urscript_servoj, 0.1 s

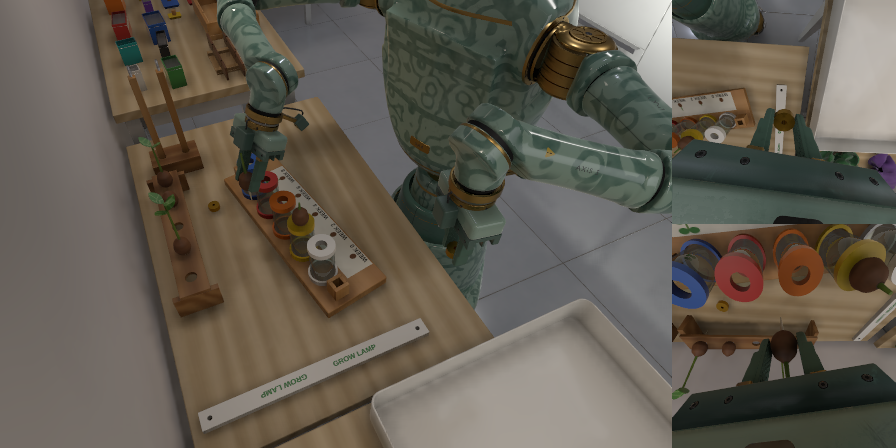R joints 103 31 -99 105 92 -90 104, 563 -109 183, 43 1 -90, -2 100 0, 35. L joints 103 63 -80 113 141 -126 67, 450 308 261, 0 0 -100, 46 89 0, 27. Torso joints 280. Base. Camera 869 508 821, -43 -49 -76, -75 67 -1
servoj([1.8020, 0.5385, -1.7303, 1.8278, 1.6094, -1.5627, 1.8083]) # right
rq_move(174) # right
servoj([1.7929, 1.1012, -1.3984, 1.9698, 2.4532, -2.1967, 1.1751]) # left
rq_move(192) # left
set_torso([0.280])
set_base([0.000, 0.000, 0.0000])

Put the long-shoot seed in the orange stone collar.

servoj([1.8628, 0.4667, -1.7621, 1.9315, 1.6814, -1.6525, 2.0543]) # right
rq_move(180) # right
rq_move(211) # left
